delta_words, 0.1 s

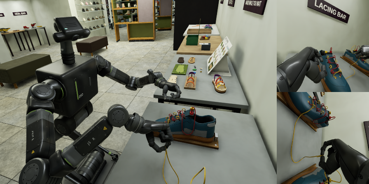R 77 466 416, 45 74 -50, 81 -9 58, 0, tips 18 38 106, 24 52 108, 7 45 63, -11 43 56, -22 42 51. L 150 457 735, -7 51 -86, -86 41 31, 4, tips 18 -33 107, 18 -61 108, 6 -43 74, -10 -40 66, -21 -39 59. Base. Camera 607, -3 47 88, 100 6 0

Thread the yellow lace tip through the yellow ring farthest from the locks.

R right 5 down 54 away 32 tipnear 8 ccw 1t502508496i497492494m500500500r500500500l501500500 L open 1t500500500i500500500m500500500r500500500l500500500 B500500500
